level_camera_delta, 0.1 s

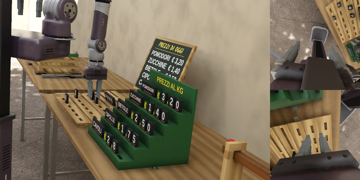R -145 409 1636, 1 100 -1, -92 0 -39, 28. L -499 91 1837, 0 100 0, 93 0 -37, 94. Base. Camera 545, 2 22 98, 100 -9 0

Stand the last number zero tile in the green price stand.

R470501547501500501500 L500500500500500500500 B500500500
